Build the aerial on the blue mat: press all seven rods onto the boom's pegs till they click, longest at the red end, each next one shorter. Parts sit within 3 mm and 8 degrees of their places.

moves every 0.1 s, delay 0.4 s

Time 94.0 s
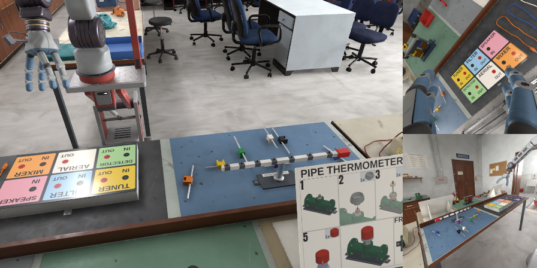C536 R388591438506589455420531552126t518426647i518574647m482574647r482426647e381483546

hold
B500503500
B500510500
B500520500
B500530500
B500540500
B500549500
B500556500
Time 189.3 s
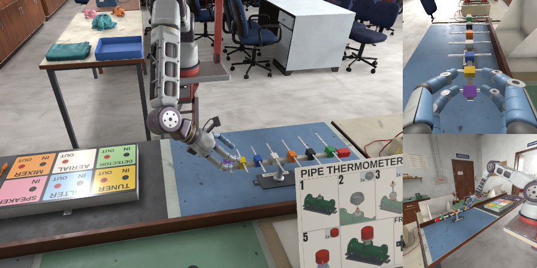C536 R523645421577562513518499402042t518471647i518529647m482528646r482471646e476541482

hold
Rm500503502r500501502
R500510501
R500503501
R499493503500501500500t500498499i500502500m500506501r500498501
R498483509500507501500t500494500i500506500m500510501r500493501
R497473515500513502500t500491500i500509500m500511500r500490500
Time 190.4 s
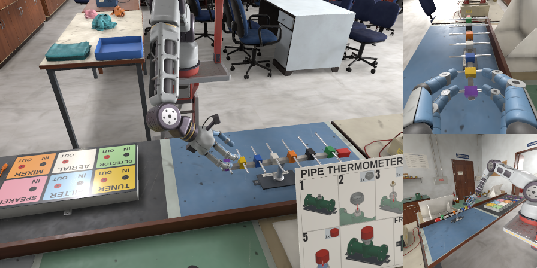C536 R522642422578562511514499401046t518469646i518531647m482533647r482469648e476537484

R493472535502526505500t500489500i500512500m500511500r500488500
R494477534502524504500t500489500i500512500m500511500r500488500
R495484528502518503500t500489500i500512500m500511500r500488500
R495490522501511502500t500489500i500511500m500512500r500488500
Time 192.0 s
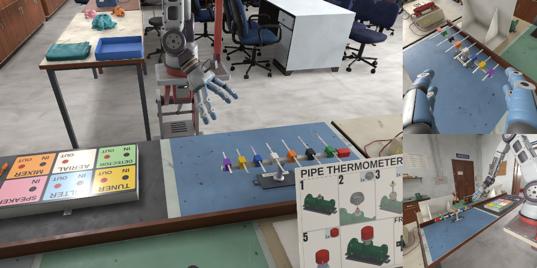C536 R517617449560571463447500415126t518426647i518574647m482575647r482426647e479495527

hold
hold
hold
hold
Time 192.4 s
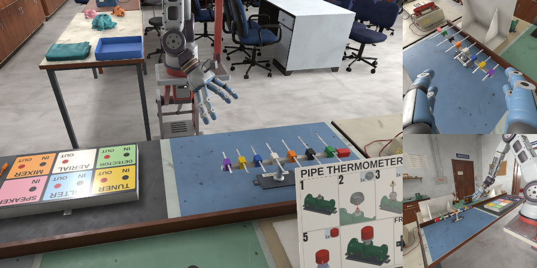C536 R517617448560571463447500415126t518426647i518574647m482574647r482426647e479495527

done
